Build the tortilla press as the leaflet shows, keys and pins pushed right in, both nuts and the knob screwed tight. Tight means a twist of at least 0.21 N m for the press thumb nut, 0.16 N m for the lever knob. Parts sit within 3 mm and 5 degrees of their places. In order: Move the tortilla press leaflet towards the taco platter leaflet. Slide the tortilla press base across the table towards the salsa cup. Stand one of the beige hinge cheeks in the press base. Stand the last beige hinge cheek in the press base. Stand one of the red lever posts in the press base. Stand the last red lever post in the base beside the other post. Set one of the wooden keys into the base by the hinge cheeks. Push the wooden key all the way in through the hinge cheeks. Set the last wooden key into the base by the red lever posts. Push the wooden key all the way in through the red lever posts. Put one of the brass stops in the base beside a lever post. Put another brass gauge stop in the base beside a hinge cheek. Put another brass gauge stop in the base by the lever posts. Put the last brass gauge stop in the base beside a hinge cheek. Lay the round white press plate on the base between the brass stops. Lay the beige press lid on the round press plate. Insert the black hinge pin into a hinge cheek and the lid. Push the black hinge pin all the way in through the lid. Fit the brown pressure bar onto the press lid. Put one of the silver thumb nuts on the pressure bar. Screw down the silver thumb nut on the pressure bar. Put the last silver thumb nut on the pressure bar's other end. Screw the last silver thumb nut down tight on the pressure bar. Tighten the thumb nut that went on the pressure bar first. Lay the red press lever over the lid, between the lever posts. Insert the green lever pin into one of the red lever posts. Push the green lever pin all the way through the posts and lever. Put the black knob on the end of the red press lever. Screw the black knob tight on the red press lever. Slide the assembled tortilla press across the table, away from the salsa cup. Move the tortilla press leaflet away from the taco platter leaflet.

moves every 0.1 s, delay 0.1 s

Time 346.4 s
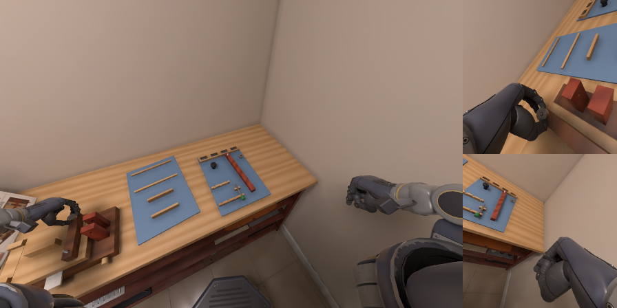C546 R594611307500600499489501599000t521544580i517548624m506544575r490540566l478538559e602620235 L351647305500600501477501403018t515469623i524435625m507437625r490460559l479460553e392607224

L501500499500555500500t502480493i498512496m499509496l500499498
L500500499500555500500t501484495i499509497m500507497
L500499499501541500500t501492498i500505499m501503499l501500500
L501499499501520500500t500500499i499500500m501500500r500501501l500501501
Lt500501500i500498500m500498500
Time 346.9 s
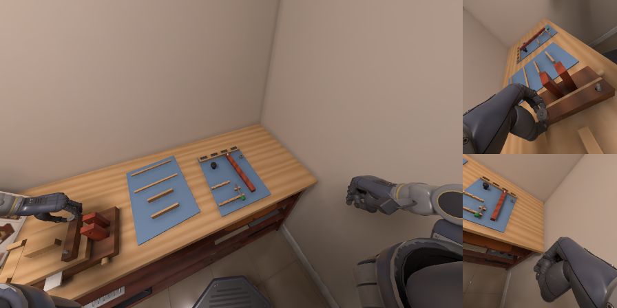C546 R594611307500600499489501599000t521544580i517548624m506544575r490540566l478538559e602620234 L352647305501600501414502448020t515471624i524434625m507436625r490459558l479460552e383592245

L501499498500499501500t499502500i500497500m500497500
L500500498499484501500t500503500i500496500m500496500e502509479
L500500498499462500500t500502500
L501500498500449499500t500502500i500499500r500500501l501500501
L501499499501445500500t500502500m500499500r500500502l501501502e525535453
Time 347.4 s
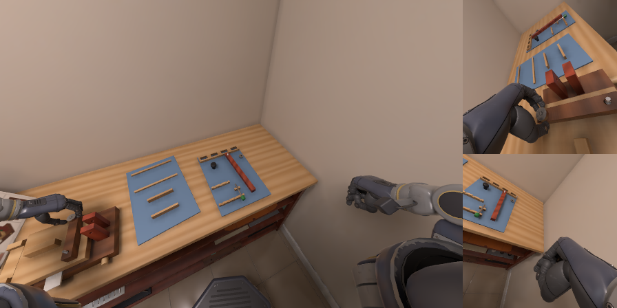C546 R594611307500600499489501599000t521544580i517548624m506544575r490540566l478538559e602620234 L351647304500600500439500421028t515474624i524430625m507432625r490460559l478460552e385597236

L501498499500446500500l501501502
L502499500500447500500r500500502l501501502
L502499501501447500500m500499500r500500502l500501502e533533490
L502499500501448500500t500501501r500500502l500500502
L501499499500448499500r500500502l500500502
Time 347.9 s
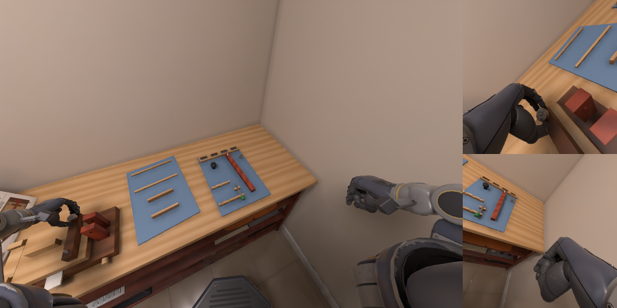C546 R594612307500600499489501599000t521544580i517548624m506544575r490540566l478538559e602620235 L352647305500600501535501406030t515475624i524430625m507431625r490460562l479462556e400615220

L500499499499448500500r500500502
L500500500499456500500t500495500i500505500m500504500r500499503l500499503
L500500500500477500500t500494500
Li500505500m500504501
L500500498499499500500t500498499i500501500m499500500r500500501
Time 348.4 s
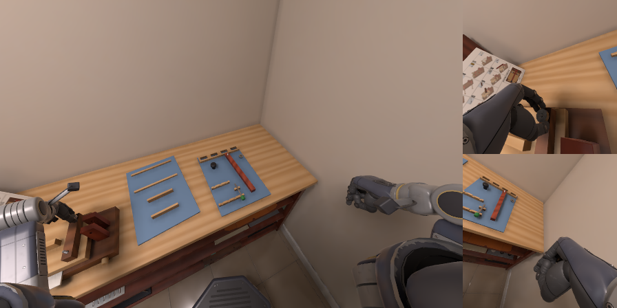C546 R594612307500600499489501599000t521544580i517548624m506544575r490540566l478538559e602620234 L352647305500600502587500450023t515473625i524435625m507434625r490459566l478461559e409623226

L500500498499499500500t501488496i499504498m500504498r500500499l501500499
Lt502479493i499509497m499508496r500500497l501500497
Lt503474490i498513495m500512495
Lt503469487i498516495m499514494r500500497l500500497
Lr500500497l500500498
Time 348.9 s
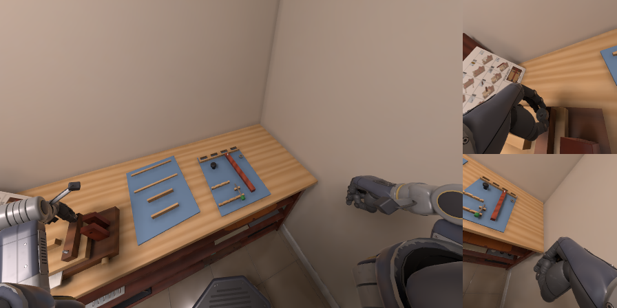C546 R594612307500600499489501599000t521544580i517548624m506544575r490540566l478538559e602620235 L352647305500600501587500451018t516469623i524436625m506435624r490460563l479461557e408623226

L500499499500505500500t503467485i497516494m499515493l500500498
L500499499500519500500i497517494r500500497l501499498
L499500499500530500500t503472488i497514495m501512495l501499498
L499499498501534500500t502474489i498513495m501511495r500499497l500499498
L500499498501535500500t503470487i497515494m501512495l500500498e492493494
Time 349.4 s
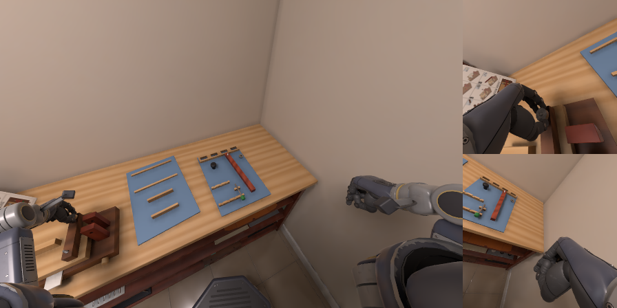C546 R594612307500600499489501599000t521544580i517548624m506544575r490540566l478538559e602620235 L352647305501600500563500422018t516469623i524436625m506436624r490459559l479459553e407621222

L500500499501536501500t503467485i497517494m500515494r499499498l500499498
L500499499500536501500
L500499499500535500500r499499499l500499499
L500499499501535499500i497518493
L500499499501535500500
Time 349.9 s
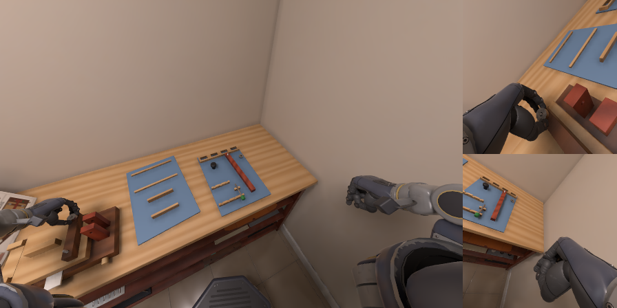C546 R594611307500600499489501599000t521544580i517548624m506544575r490540566l478538559e602620235 L351647305501600501501501400018t516468623i524436625m506435624r490458557l478458551e398614223

L500499499500535501500t502473489i497515495m500512495r500499499
L501499499500535501500t501479492i498511496m500510496
L501499499500535500500r500499499
L500499499500535500500i498512496e480472527
L501499499500536500500t499475490i498514495m500512495
